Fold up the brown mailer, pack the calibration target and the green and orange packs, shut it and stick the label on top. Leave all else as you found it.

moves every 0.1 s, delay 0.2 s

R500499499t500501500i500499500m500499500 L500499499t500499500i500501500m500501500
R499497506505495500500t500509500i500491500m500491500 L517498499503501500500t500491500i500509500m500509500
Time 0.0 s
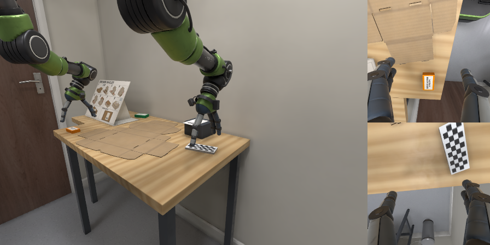C516 R519555399500600500566500575126t500425646i512574647m488574647e485468346 L364555473500600500434500425126t500575645i512426647m488426647e373481402

R497494517513486501500t500512500i500488500m500488500 L543498500508504500500t500488500i500512500m500512500
R495490526520478501500t500511500i500489500m500489500 L567497499513506500500t500489500i500511500m500511500
R494487530524474501500t500510499i500490499m500490499 L580496497516507499500t500489500i500511500m500511500
R493484531524471501500t500511500i500489500m500489500 L585494493516507498500t500489500i500511500m500511500
R491482529524470500500t500511500i500489500m500489500 L585494488516507497500t500489500i500511500m500511500
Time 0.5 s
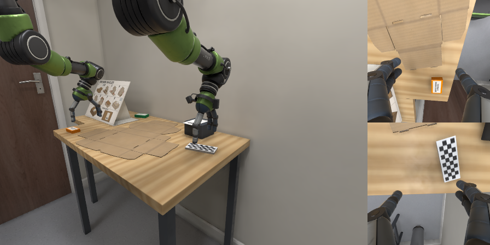C516 R518554405498599513554490583107t500437646i512561647m488561647e484469344 L377555474499600508431505428108t500563646i512438647m488438647e375482399

R490479527523469499500t500512500i500488500m500488500 L585493482515507495500t500489500i500511500m500511500
R488478524522469498500t500503500i500498500m500498500 L583492476515507494500t500489500i500511500m500511500
R487475521521468497500t500513500i500490500m500490500 L581490470514507493500t500489500i500511500m500511500
R485474517520467496500t500501500i500499500m500499500 L579490463513506492500t500489500i500511500m500511500
R485473514520467495500t500512499i500491499m500491499 L576489458512506491500t500489500i500512500m500512500
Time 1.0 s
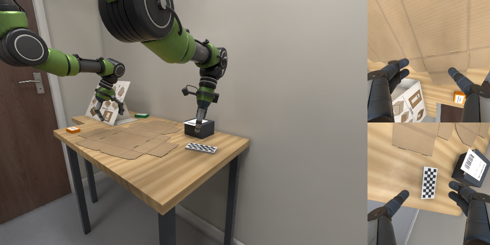C516 R514546417486591540518462591081t500451646i512548647m488548647e479473339 L411553470504596529425522438075t500547646i512454647m488454647e380483390

R484473510519467494500t500499500i500500499m500500499 L572489452510505490500t500488500i500512500m500512500
R484472508517467492500t500499500 L568487447509505489500t500497499i500503499m500503499
R484472505516466491500i500502500m500502500 L564487442508505488500t500487497i500510498m500510498
R486476503513473492500 L558486437506505488500t500497499i500502499m500502499
R491485500508483495500 L553486433505505487500t500487498i500510499m500510499
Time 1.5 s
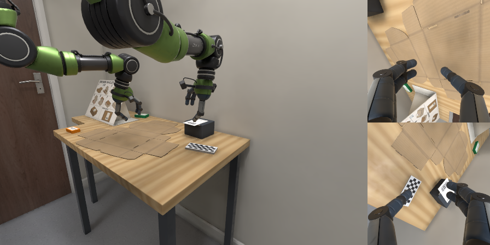C516 R508535423471580552475441577070t500456646i512543646m488543646e475477334 L440548454517589543424540448048t500533646i512468647m488468647e380484382

L548486429503505487500t500501501i500501501m500501501
L543485426502505487500t500494499i500505500m500505500
R499499500501499500500 L537485423500505487500t500505501i500498501m500498501
L531485420499504487500t500504501
L524485417498504488500
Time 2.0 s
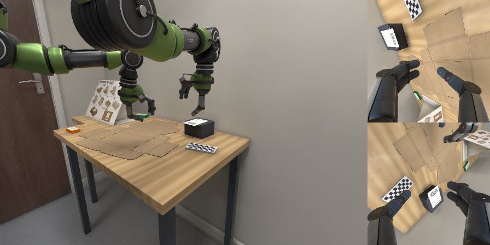C516 R505531423465577553458436564072t500455646i512544646m488544646e473478331 L463542425535581547430556456032t500524644i512475646m488475646e375485375

L518485416496504488500i500498500m500498500
R499499499 L512485415495504489500
L508485414494504489500
L504487430495504491500
L501492455
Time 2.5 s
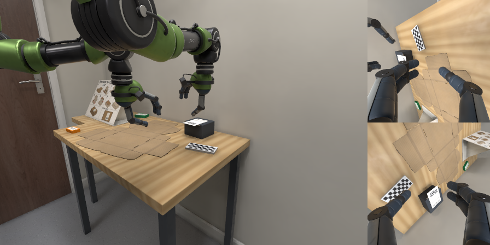C516 R505531423464577554458436564072t500455646i512544646m488544646e473478331 L472536392549576543437565457039t500529645i512472646m488472646e369485374

hold
hold
hold
hold
L499499499
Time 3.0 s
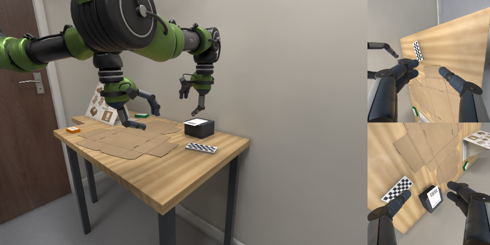C516 R505531423464577554458436564072t500455646i512544646m488544646e473478331 L473534381554574539439567457040t500529645i512472646m488472646e367485375

hold
hold
R498499499 L499499498
hold
hold
R499499499 L499499499
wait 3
B496503503
B486509510
B474518518
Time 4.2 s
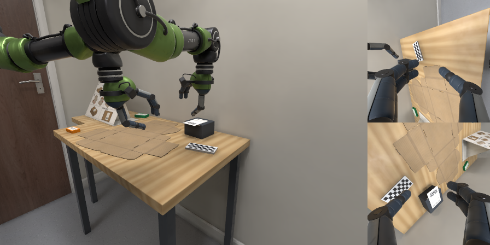C516 R505531423464577554458436564072t500455646i512544646m488544646e472479330 L472534381554574539439567457040t500529645i512472646m488472646e366485374

B463526526
L492497499 B455531531
B452532532
B455530531
B462525526
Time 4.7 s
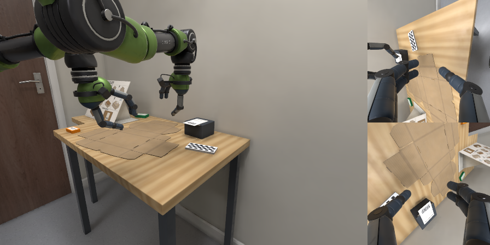C516 R475530426460577550452436560072t500455646i512544646m488544646e448479330 L446534381551574543443567452040t500529645i512472646m488472646e338485365

B473517519
B487509510
B501506506
B513514511
B522526521
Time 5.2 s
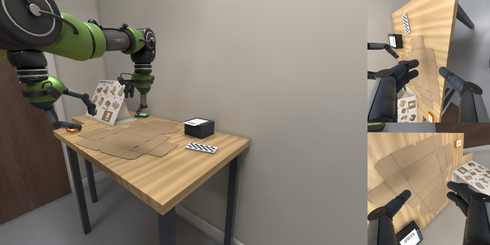C516 R450530426457577548448436556072t500455646i512544646m488544646e433478331 L424533379548574547447567448040t500529645i512472646m488472646e322485358

B529537529
L492500506499500499500 B533543534
B533545535
B529540531
B523530523
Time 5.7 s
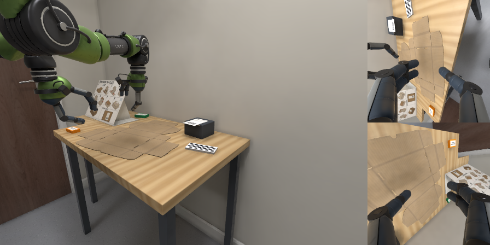C516 R436531451453576544444436552072t500455646i512544646m488544646e426478353 L414534402543575551451567444040t500529645i512472646m488472646e312485371

L504498493 B514516514
hold
hold
hold
hold
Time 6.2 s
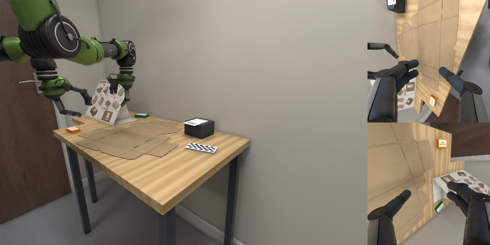C516 R419531471450577540440436548072t500455646i512544646m488544646e416479372 L401534421540574553456567440040t500529645i512472646m488472646e303485383

R497500504
hold
hold
hold
hold
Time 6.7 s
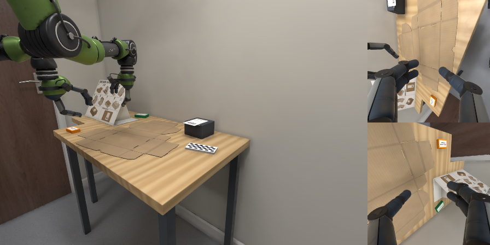C516 R419531471450577540440436548072t500455646i512544646m488544646e417478373 L401534421540575553456567440040t500529645i512472646m488472646e303485383

hold
hold
L499500500
hold
hold
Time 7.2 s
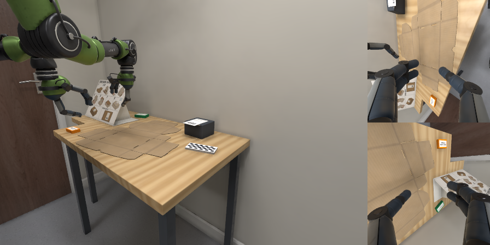C516 R419530471450577540440436548072t500455646i512544646m488544646e417479373 L401534421540574554455567440040t500529645i512472646m488472646e303485383

R499503499e500503500 L499503499e500504500
R499509498e500510500 L500509499e500510500
R499518498e500518501 L500518499e501518500
R500527499e500524501 L500527499e501524500
R500533500e500527501 L499533499e500527500
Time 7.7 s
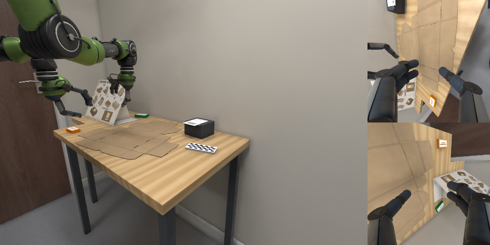C516 R419532471450577540440436548072t500455646i512544646m488544646e416481373 L401536421540574554455567440040t500529645i512472646m488472646e303487383

R500532500e500528501 L499532499e500528500
R500529499e500528501 L499530499e500528500
R499528499e500528501 L499528499e500528500
R499527499e500528501 L499527499e501528500
R499526499e500528501 L500527499e501528500
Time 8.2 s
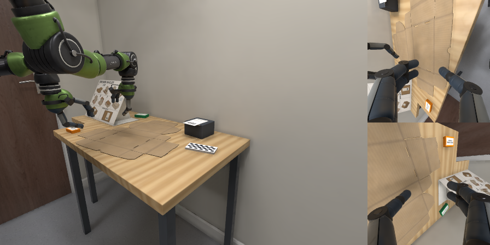C516 R419544471450577540440436548072t500455646i512544646m488544646e417492373 L401548421540574554455567440040t500529645i512472646m488472646e302498383

R499527499e500528501 L500527500e501528500
R500526499e500528501 L500527500e501528500
R500523499e500528501 L499523500e501528500
R500515499e500523501 L499516499e501523500
hold
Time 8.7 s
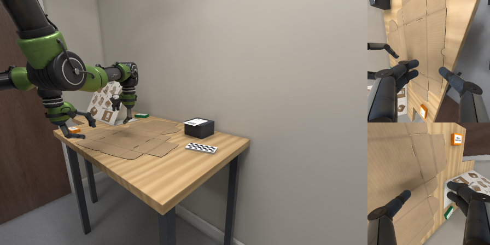C516 R419555471450577540440436548072t500455646i512544646m488544646e417503373 L401559421540574554455567440040t500529645i512472646m488472646e303509383

hold
hold
hold
R500515505 L500505501501500499500
R500529509500499500500 L501511504502500498500
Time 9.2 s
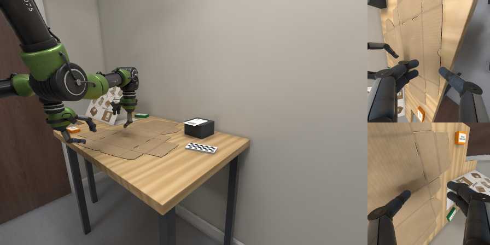C516 R419558471450577540440436548072t500455646i512544646m488544646e417506373 L401562421540574554455567440040t500529645i512472646m488472646e303513383

R499538510 L501515506503500498500
R499537506 L501517506503499497500
R498532501 L501517506504499497500
R497527496 L501518506504499497500
R497520495t500497500 L501520505
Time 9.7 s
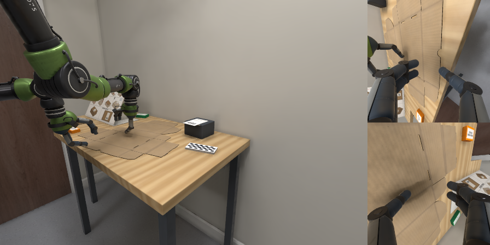C516 R419569474449577539440436547072t500455646i512544646m488544646e417505377 L402566423541572556457569442040t500529645i512472646m488472646e302513383

L502521506
Rt500488501 L502516505
Rt500484502 L501509504
Rt500480502 L502504506
Rt500478502 L504503511
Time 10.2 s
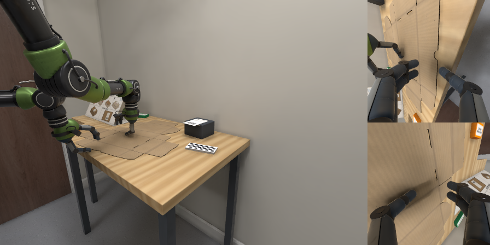C516 R420572473451578540439437548060t500467643i512544646m488544646e417505377 L403573425542569558459572444038t500528645i512472646m488472646e303512383

Rt500475502 L507502515t500503501
Rt500474502 L508502516t500504501
Rt500472501 L506501512
Rt500471500 L504501509500500500500t500505502
Rt500470499 L503499508499500501500
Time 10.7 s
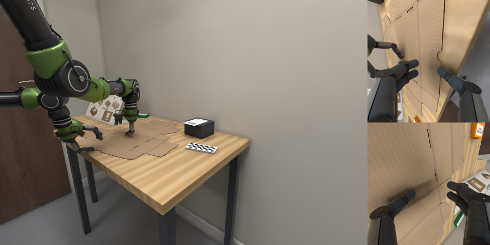C516 R420572473451578540438437547063t500464644i512544646m488544646e417504377 L404573428542570558459572444037t500526644i512472646m488472646e305513383

R495515497t500469499 L504496508498500502500
L504491510496500503500
Rt500468498 L505486511494500505500
L506482513493500506500t500497500
Rt500467497 L508479514492500506500t500494499
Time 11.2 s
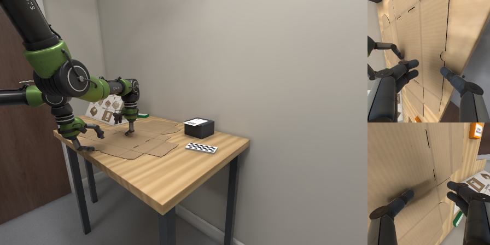C516 R420571473451578540438437547066t500462645i512544646m488544646e417505377 L405571429540573555457568441045t500535647i512472646m488472646e309513384

Rt500466497 L510479516492500506500t500491499
Rt500466496 L511480518492500507500t500488498
Rt500465496 L511484518491501507500t500494499
L510486517492501507500t500499499
Rt500465495 L507490513494500505500t500501500
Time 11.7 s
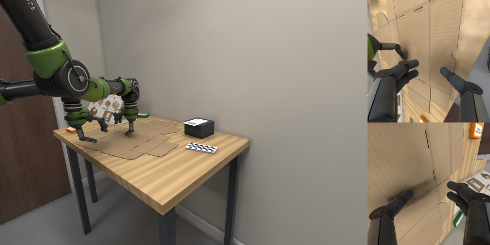C516 R419571474451578540438437548067t500461645i512544646m488544646e417504377 L407564434534582546452557433039t500529646i512472646m488472646e319512389

Rt500464495
L502498504
Rt500464495
Rt500464495
Rt500464495
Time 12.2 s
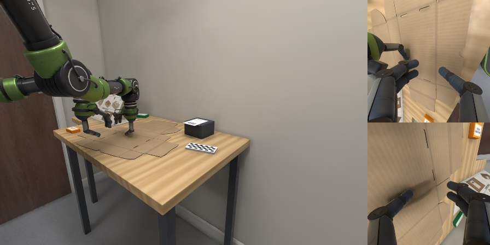C516 R419571474451578540438437548067t500460645i512544646m488544646e417504377 L409561438530586541449550430039t500529645i512472646m488472646e324511392

Rt500464495
Rt500463495
L501501502
L502502503
hold
L502502502
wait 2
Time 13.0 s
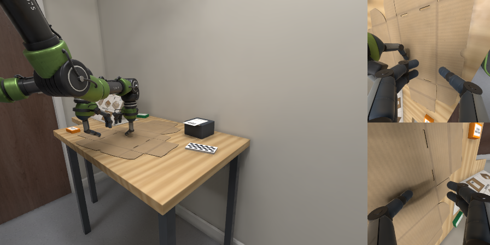C516 R419571474451578540438437548068t500459645i512544646m488544646e417504377 L410562438529587541449550430039t500529645i512472646m488472646e325511392

hold
L494502490504500497500
L488504479508500493500
L482506471512500491500
L480508468514500489500
L482518472514500489500
L486528477512500490500
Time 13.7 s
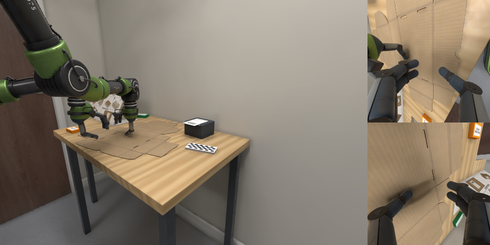C516 R419571474451578540439437548068t500459645i512544646m488544646e417504377 L406563432535581548453559435040t500529645i512472646m488472646e313512386

L492532487508501493500
L497530496
L500520501
L501512502
L504505506500500500500
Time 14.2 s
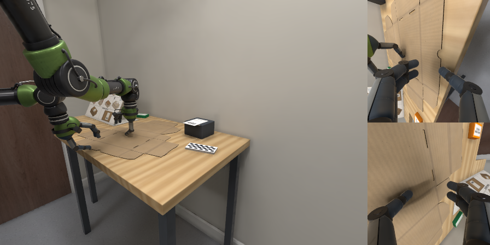C516 R419571474451578540438437547068t500459645i512544646m488544646e417504377 L402572425542569558459572444040t500529645i512472646m488472646e303513383

L506504511
L508503515t500503501
L509502516t500504501
L507502512t500505501
L506503511t500504501
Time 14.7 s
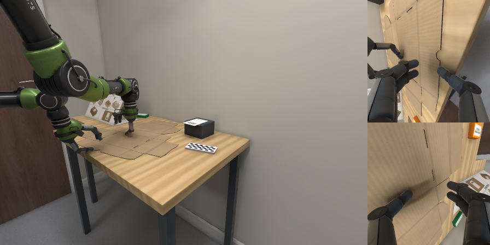C516 R419571474451578540438437547068t500459645i512544646m488544646e417504377 L404574428543570558459572444037t500526644i512472646m488472646e305513383

Rt500464494 Lt500503502
hold
hold
L505503509t500501502
L506502510501500500500
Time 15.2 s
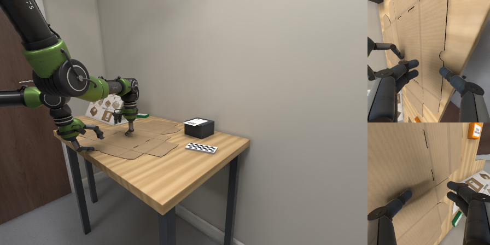C516 R419570474451577540438437547070t500458644i512544646m488544646e417504377 L404573428542571557459571443041t500530645i512472646m488472646e306513384

L506500511
Rt500465495 L506499511500500501500t500499502
L506496512498500502500
L507492513496500504500t500495501
L508487515494500505500t500492500
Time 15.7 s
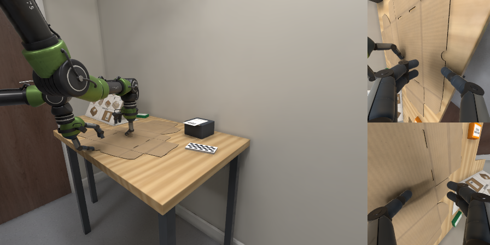C516 R419570474451577540438437547070t500458644i512544646m488544646e417504377 L405571429541573555457569441046t500535647i512472646m488472646e308513384

L509482516493500506500t500489499
L511480518493500506500t500485498
Rt500465495 L512480521493500507500t500482497
L513482523493500507500t500478496
L514484525493500506500t500475495
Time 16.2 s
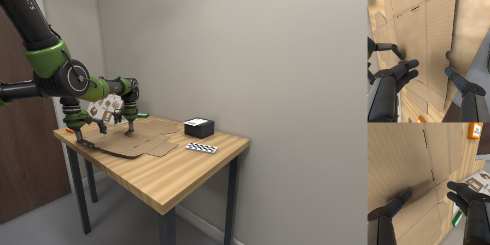C516 R419570474451577540438437547070t500458644i512544646m488544646e417504377 L406566433534582546452557433053t500542648i512472646m488472646e316512388

L513489521t500472494
L510495517499500501500t500471494
Rt500466495 Lt500471494
Lt500472494
Lt500477495
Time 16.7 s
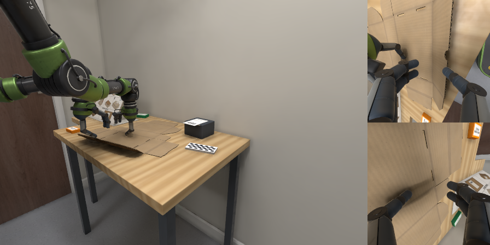C516 R419570474451577541438437546070t500457644i512544646m488544646e417504377 L408560436528588538448547428041t500531644i512472646m488472646e325511392

Lt500488498
Lt500501502
Rt500466496 Lt500515505
Lt500518505
Lt500516504
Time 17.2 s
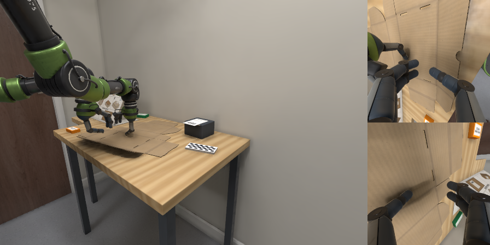C516 R419571474451578540438437547069t500459644i512544646m488544646e417504377 L410562439529587540449550430024t500513641i512472646m488472646e325511392

Lt500507502i500501500m500501500
L497499494502502499500t500508501i500496500m500496500
L492496484505504496500
L485501474509504493500
L481510467513503490500t500499500i500501500m500501500
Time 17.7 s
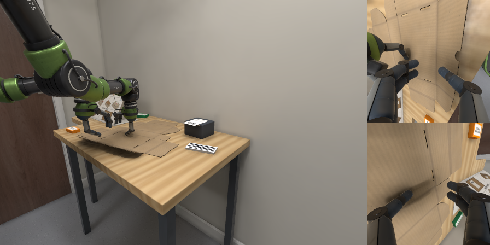C516 R419571474451578540438437547068t500459644i512544646m488544646e417504377 L409561438530586541449551431041t500530646i512471646m488471646e324511392

L481523469515502488500t500496499
L486533477517501486500t500488497i500509498m500509498
L494533491515501487500t500496499i500502500m500502500
Rt500466496 L502527505511501490500t500490498i500508499m500508499
R499508496 L509517516t500505502i500498501m500498501
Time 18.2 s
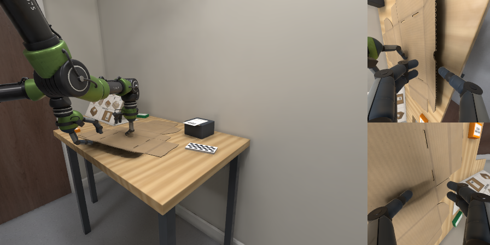C516 R419571474451578540438437547069t500459644i512544646m488544646e417504377 L403569427544570556456572445033t500524644i512474645m488474645e304513383

R501493499 L513510524
R507478499500502503500 L512504522501500499500
R516465495501504503500 L509501515
R531463488502507503500t500481496 Lt500502500
R546466482504510503500t500509502 L501500501
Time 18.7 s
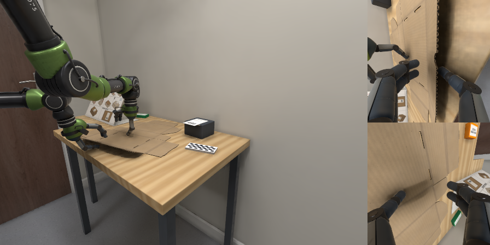C516 R421566474451577540440436549096t500431642i512544646m488544646e418505377 L407573435548565560460576449037t500527645i512473646m488473646e306513384

R558475476504513503500t500524504 Lt500503500
R565481474504515504500t500526504
R568485475504516504500
R569487477504516504500t500508501 Lt500503501
R569493482505515503500 L500492500
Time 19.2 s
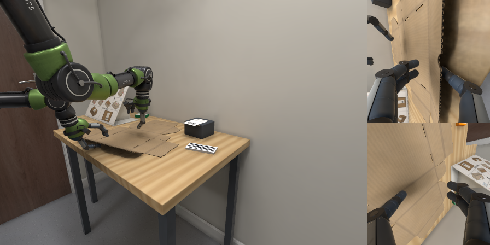C516 R443555467455572552452431554076t500451645i512544646m488544646e423507370 L408573435548564560460577450038t500528645i512473646m488473646e307513384

R568500489505514503500 L500478501
R568508497505513503500t500501500 L501465502
R569515505505513503500 L501457503t500499500
R567521510506513503500 L502454503
R565524513506513502500 L502453504t500497499
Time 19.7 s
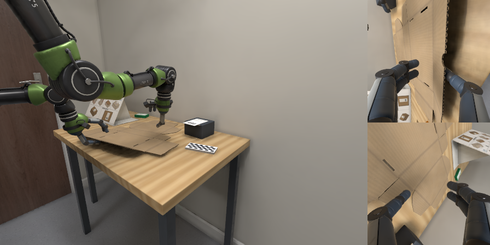C516 R470555464462566564467425557073t500454646i512544646m488544646e432504370 L408564436548565560460576450041t500531646i512473646m488473646e307513384

R554528516506515502500 L502453504
R539531521506518501500 L501453503
R519527525505518501500 L500462502
R501518527503513500500 L499476501t500499500
R488508528501508500500
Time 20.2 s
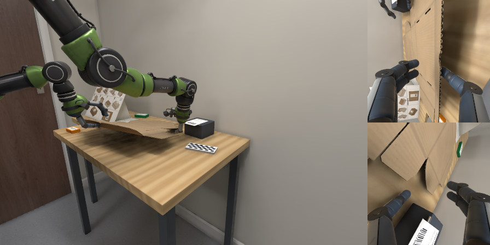C516 R491566472474559576482420556073t500454646i512544646m488544646e445496378 L409546437548564560460576450039t500529645i512473646m488473646e309513385

R482503528500505499500
R480500528
R480500528500503499500
R480500528
R480500528500502500500
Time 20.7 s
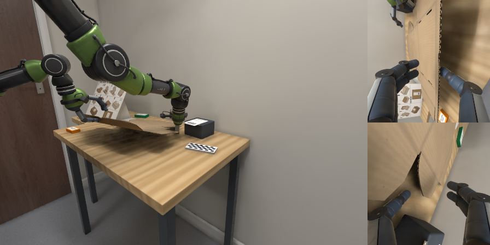C516 R485569483481559579486419557073t500454646i512544646m488544646e443494385 L409544437548564560460576450039t500529645i512473646m488473646e310513385

R484499522500502500500 L499512499
R489499514 L498530497
R494499506 L497547496
L496556494
L495560494
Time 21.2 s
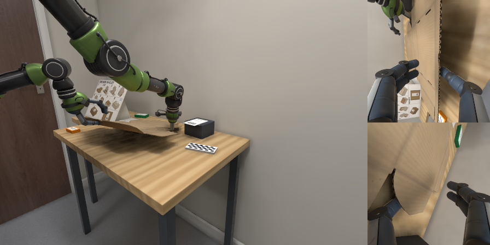C516 R480569492483559579487419557073t500455646i512544646m488544646e442490390 L409551437547564560460576450039t500529645i512472646m488473646e308513384

L495562493
L490550483
L481531467
L477498465499501500500t500501500
L480463476498501502500
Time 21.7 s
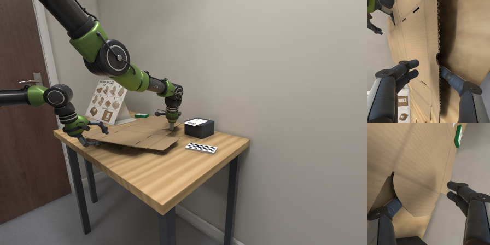C516 R480569492483559579487419557072t500455646i512544646m488544646e442490390 L406572432547564560460577450039t500528645i512472646m488473646e304513383

L493451503496507504500
L507460531495516506500
L518476552494525508500
L523487563494530509500
L525493566494532509500
